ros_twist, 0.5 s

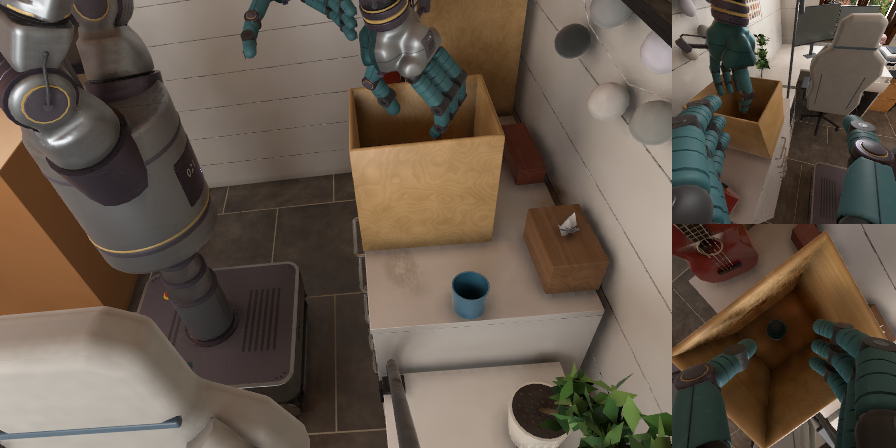R 755 -117 292, 23 17 -96, 79 -61 8, 96, tips 0 -63 232, 37 61 234, 0 61 234, -37 61 234. L 516 56 416, 23 -88 -40, -97 -24 -4, 202, tips 0 120 232, 37 -117 234, 0 -117 234, -37 -117 234. Camera 650 -1033 889, -9 70 -70, 99 -1 -13

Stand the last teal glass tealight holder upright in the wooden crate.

right_twist: {linear: {x: 0.037, y: -0.175, z: 0.138}, angular: {x: -0.25, y: -0.02, z: 0.56}}
right_gripper: {position: 0.097}
right_thumb: {thumb_x: 0.000, thumb_y: 0.000, thumb_z: 0.000}
right_index: {index_x: 0.000, index_y: 0.000, index_z: 0.000}
right_middle: {middle_x: 0.000, middle_y: 0.000, middle_z: 0.000}
right_ring: {ring_x: 0.000, ring_y: 0.000, ring_z: 0.000}
left_twist: {linear: {x: 0.000, y: 0.000, z: 0.000}, angular: {x: 0.00, y: 0.00, z: 0.00}}
left_gripper: {position: 0.202}
left_thumb: {thumb_x: 0.000, thumb_y: 0.000, thumb_z: 0.000}
left_index: {index_x: 0.000, index_y: 0.000, index_z: 0.000}
left_middle: {middle_x: 0.000, middle_y: 0.000, middle_z: 0.000}
left_ring: {ring_x: 0.000, ring_y: 0.000, ring_z: 0.000}
